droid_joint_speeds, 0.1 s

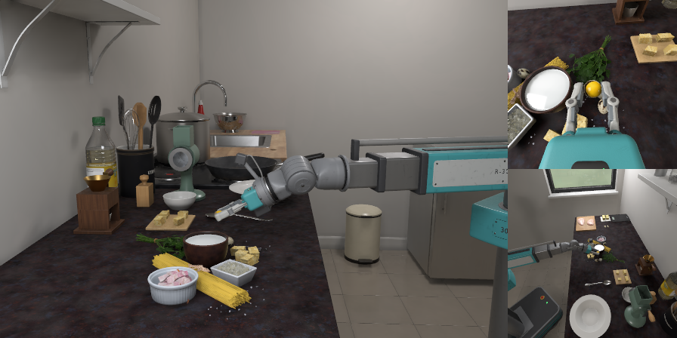R joints 31 75 52 -24 -31 -152, 689 -439 87, 62 -63 -47, -71 -70 0, 25. Torso joints 580. Camera 1324 387 395, -65 -73 -19, -75 66 0

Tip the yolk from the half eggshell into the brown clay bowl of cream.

[-0.24, 0.045, 0.046, -0.11, 0.10, 0.07, 0.66, 0.000]
